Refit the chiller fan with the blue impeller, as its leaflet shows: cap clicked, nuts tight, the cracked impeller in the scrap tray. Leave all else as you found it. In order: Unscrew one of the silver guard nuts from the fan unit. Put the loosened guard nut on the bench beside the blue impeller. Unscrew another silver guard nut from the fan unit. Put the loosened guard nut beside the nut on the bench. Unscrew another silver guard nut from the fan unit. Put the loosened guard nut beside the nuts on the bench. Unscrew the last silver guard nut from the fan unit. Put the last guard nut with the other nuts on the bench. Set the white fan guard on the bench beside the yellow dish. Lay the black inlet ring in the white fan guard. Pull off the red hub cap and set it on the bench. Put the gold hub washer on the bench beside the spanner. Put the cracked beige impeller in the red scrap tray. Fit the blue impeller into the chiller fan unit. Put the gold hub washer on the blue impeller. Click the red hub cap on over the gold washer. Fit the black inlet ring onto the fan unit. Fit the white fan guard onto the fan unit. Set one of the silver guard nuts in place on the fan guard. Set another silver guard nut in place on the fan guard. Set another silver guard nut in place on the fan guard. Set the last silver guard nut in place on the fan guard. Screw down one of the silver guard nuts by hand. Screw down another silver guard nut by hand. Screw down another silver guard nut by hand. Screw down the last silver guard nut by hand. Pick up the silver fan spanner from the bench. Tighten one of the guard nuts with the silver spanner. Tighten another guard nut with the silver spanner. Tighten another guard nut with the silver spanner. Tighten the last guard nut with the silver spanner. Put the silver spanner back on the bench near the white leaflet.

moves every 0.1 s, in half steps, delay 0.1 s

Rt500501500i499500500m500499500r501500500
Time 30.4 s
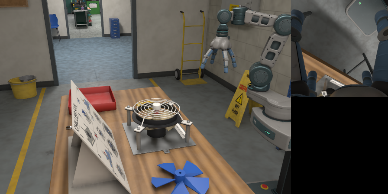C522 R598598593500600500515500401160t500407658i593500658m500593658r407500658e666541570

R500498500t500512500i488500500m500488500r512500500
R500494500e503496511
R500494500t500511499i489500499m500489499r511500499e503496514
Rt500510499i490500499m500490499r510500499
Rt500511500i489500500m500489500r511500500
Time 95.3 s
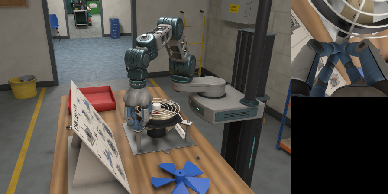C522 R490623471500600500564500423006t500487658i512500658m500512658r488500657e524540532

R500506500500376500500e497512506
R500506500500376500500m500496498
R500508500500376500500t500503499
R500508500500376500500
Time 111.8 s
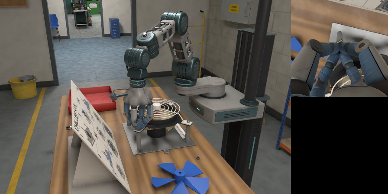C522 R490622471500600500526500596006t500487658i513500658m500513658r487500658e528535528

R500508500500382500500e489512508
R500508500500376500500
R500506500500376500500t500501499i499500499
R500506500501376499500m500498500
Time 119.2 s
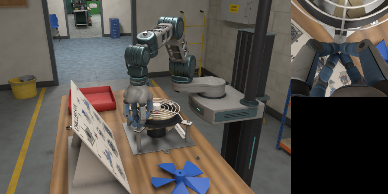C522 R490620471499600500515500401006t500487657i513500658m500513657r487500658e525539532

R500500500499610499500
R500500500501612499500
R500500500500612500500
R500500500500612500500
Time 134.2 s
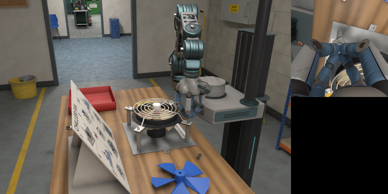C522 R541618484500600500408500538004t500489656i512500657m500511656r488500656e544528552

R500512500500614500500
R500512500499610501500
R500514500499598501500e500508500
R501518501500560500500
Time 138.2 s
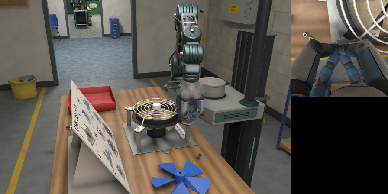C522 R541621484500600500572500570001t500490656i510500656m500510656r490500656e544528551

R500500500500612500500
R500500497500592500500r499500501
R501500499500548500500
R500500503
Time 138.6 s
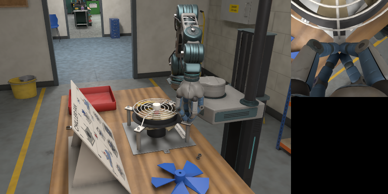C522 R541621484499600500599501516006t500487658i513500658m500513658r488500658e544528551

hold
hold
R500500500500510500500
R500500500501526499500
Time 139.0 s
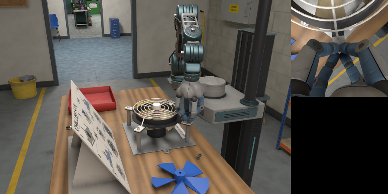C522 R541621484499600500599501514006t500487658i513500658m500513658r488500658e544528551

R500500500501560499500
R499500499500592500500
R500500500500608500500
R500500500500612500500
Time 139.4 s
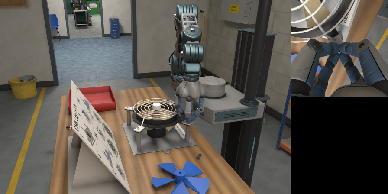C522 R541621484500600500593500464006t500487658i513500658m500513658r488500658e544528550

R500500500500614500500
R500500500500614500500
R500500500500614500500
R500500500500612500500
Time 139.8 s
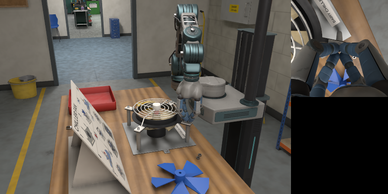C522 R541621484500600500535500406006t500487658i513500658m500513658r488500658e544528550

R500500500500612500500
R500500500500612500500
R500500500500614500500
R500500500500614500500
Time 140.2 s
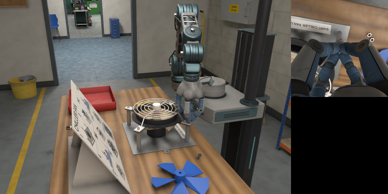C522 R541621484500600500445500416006t500487658i513500658m500513658r488500658e544528550

R500500500500612500500e499506504
R500500500499612501500
R499500501499614501500
R500500500500612500500
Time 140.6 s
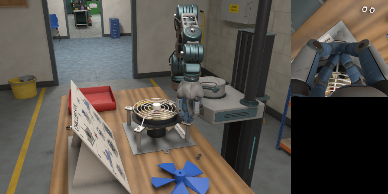C522 R541621484499600500401499485006t500487658i513500658m500513658r488500658e544528550

R500500500500612500500
R500500500500614500500
R500500500499614499500
R500500500500612500500
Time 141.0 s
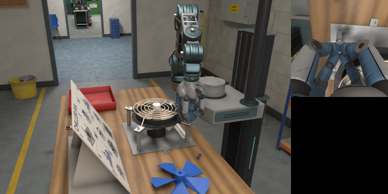C522 R541621484500600500422500563006t500487658i513500658m500513658r488500658e544528550

R500500500500612500500
R500502500500604500500
R500510500500566500500
R500518500500518500500
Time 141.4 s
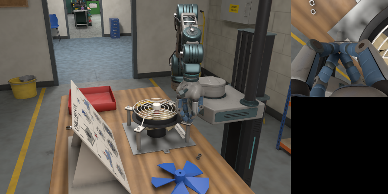C522 R541622484500600500477500597006t500487658i513500658m500513658r488500658e544528550

R501514501500454500500
R501508501500404500500
R500508500500380500500i499500499m500499499
R500506500500376500500
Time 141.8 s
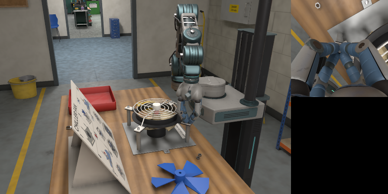C522 R541623484500600500441500581006t500487658i513500658m500513658r487500658e544528549

R500506500500376500500
R500506500500376500500
R500506500500376500500m500498500r501500500
R500506500500376500500i498500500
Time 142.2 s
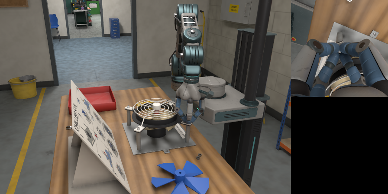C522 R541623484500600500400500493006t500487658i513500658m500513657r487500658e544528550

R499506499500376500500t500502499i498500499
R499506499500376500500m500498499r502500499e497508500
R500506500501376501500
R500506500501376501500i498500499
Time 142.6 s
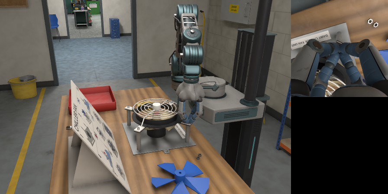C522 R541623484500600499435500424006t500487658i513500657m500512658r487500658e544528550

R501508499503376500500
R500506500501376499500m500498499
R500506500500374500500
R500506500500376500500i497500499r503500499
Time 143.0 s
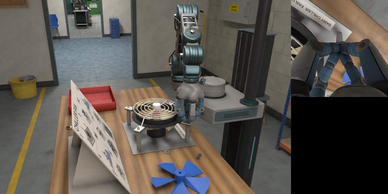C522 R541623484500600500530500405006t500487658i513500657m500512657r487500658e544528550

R500506500500376500500t500503499
R500506500501376501500
R500506500501376501500
R501506499501376501500m500497499
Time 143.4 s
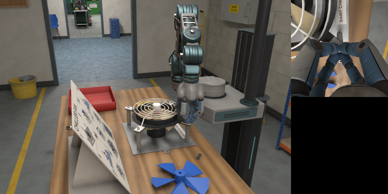C522 R541623484500600500593500464006t500488658i513500657m500513657r487500658e544528550

R500506500500376500500
R500506500500376500500i496500499
R500506500500376500500
R500506500500376500500r503500499
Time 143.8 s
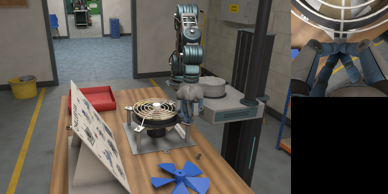C522 R541623484500600500587500550006t500488658i513500658m500513658r488500658e544528550

R500506500500376500500
R500506500501384501500
R500508500501424501500
R500508500500470500500t500503499m500496499r504500499
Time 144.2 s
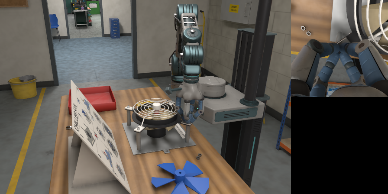C522 R541623484500600500532500595006t500488658i512500658m500513658r487500658e544528550

hold
hold
R500496500500546500500
R500488500500592500500e499506507
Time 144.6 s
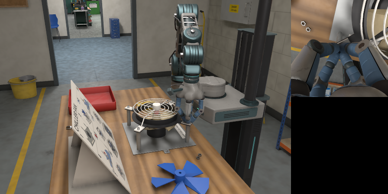C522 R541622484500600500530500595005t500488658i512500658m500512658r488500658e544528550

R500490500500610500500t500501499
R500494503500612500500t500500499i499500499m500500499r501500499
R500498500500614500500t500499500i500500499r500500499
R500500500500614500500
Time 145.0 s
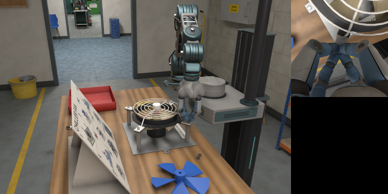C522 R541621484500600500594500535006t500488657i512500658m500512658r488500658e544528551

R500500500500612500500
R500500500500612500500t500501500i499500500
R500500500500612500500
R500500500500614500500
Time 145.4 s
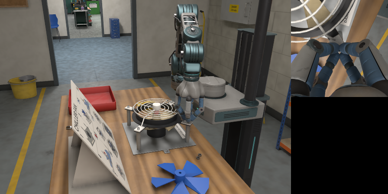C522 R541621484499600500589501454006t500488658i513500658m500513657r487500658e544528551

R500500500499614499500
R500500500499612499500
R500500500500612500500
R500500500501612499500
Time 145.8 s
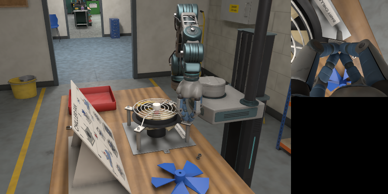C522 R541621484500600500525500403006t500488658i513500658m500513657r487500658e544528551

R500500500500612500500
R500500500500614500500
R500500500500614500500
R500500500500612500500e499506504
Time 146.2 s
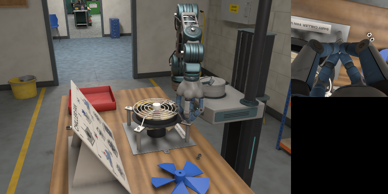C522 R541621484500600500445500416006t500488658i513500658m500513657r487500658e544527550

R500500500500612500500
R500500503500614500500
R500500500499614499500
R499500499499612501500
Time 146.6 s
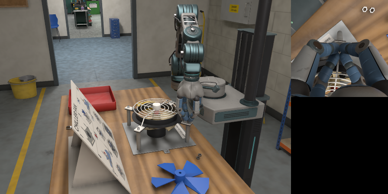C522 R541621484500600501403500474006t500488658i513500658m500513657r487500658e544528550

R499498501499612501500
R500500500500612500500
R500502500500612500500
R500500500500614500500
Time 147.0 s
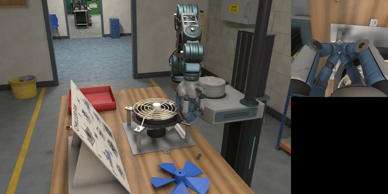C522 R541621484500600500422500562006t500488658i513500658m500513657r487500658e544528550

R500500500500614500500
R500502500500606500500
R500510500500566500500
R500518500499516501500
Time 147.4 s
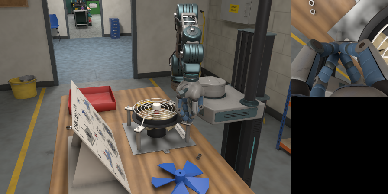C522 R541622484500600500481500598006t500488658i513500658m500513657r487500658e544528550

R500514500500454500500
R501508501500404500500m500499500
R501508501500380500500r501500500
R501506501500376500500
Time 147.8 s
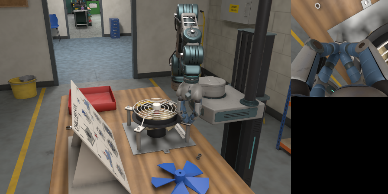C522 R541623484500600500432500573006t500488658i513500658m500513657r487500658e544528550

R500506500501376499500
R499508501501376499500
R499508501500376500500t500501499m500498500r502500500
R500506500500376500500
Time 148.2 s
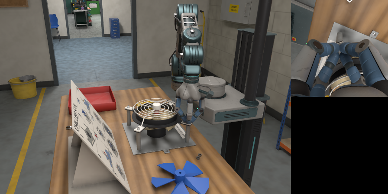C522 R541623484500600500400500504006t500487658i513500658m500513658r487500658e544528549

R500506500501376501500i498500499
R500508500500376500500r502500499e497510500
R500508500500376500500
R500506500500376500500
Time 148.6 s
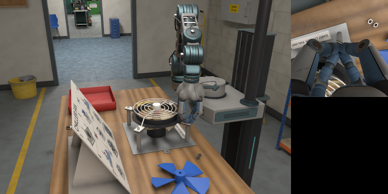C522 R541623484500600500435500424006t500487657i513500658m500512658r487500658e544528550

R499508499503376500500m500498499r503500499
R500508500503376500500t500502500
R500506500500376500500i497500499
R500508500500376500500
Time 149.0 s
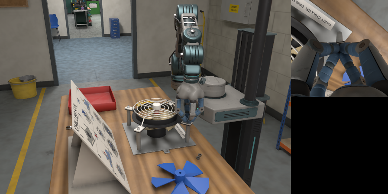C522 R541623484500600500519500402006t500487658i513500658m500512658r487500658e544528550

R500508500500376500500t500502499r503500498
R500508500501376501500
R501508499501376501500m500498499
R501506499501376501500t500502499i496500498
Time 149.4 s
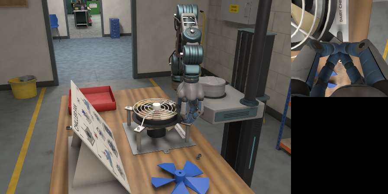C522 R541623484500600500588500453006t500488658i513500658m500512658r487500657e544528550

R500506500501376499500r504500499
R500508500501376499500
R500506500500376500500
R500506500500376500500
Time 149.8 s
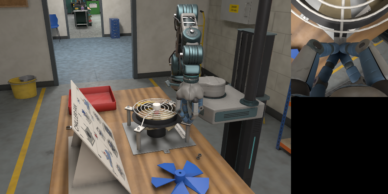C522 R541622484500600500587500550005t500488658i513500658m500512658r488500658e544528550

R500508500500376500500
R500508500500384500500r504500498
R500506500500424500500t500503499i495500498
Rm500497499
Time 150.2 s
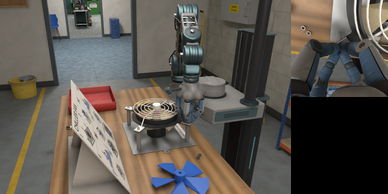C522 R541622484500600500529500596005t500488658i513500658m500512658r488500658e544528550

hold
hold
R500496500500544500500
R500488500500590500500i495500498
